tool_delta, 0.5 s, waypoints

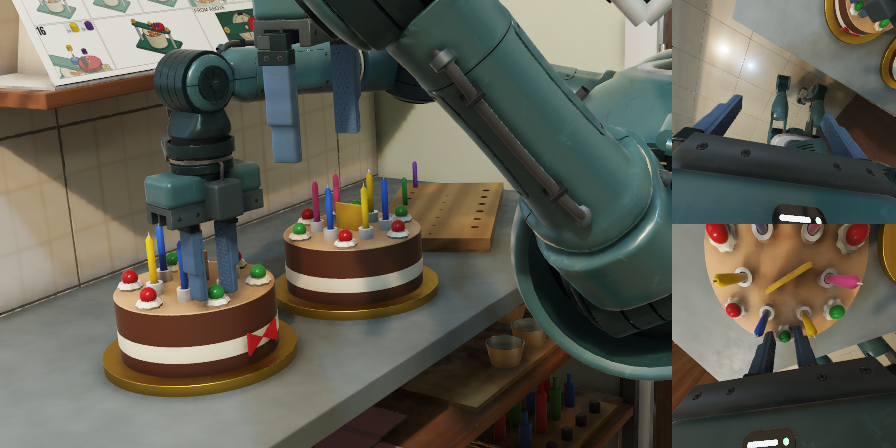R -147 323 969, 0 100 0, 75 0 66, 26. L -22 139 787, 0 100 0, 39 0 92, 110. Base. Camera 427, -2 27 96, 100 6 0

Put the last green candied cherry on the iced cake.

R493512458 B500500500
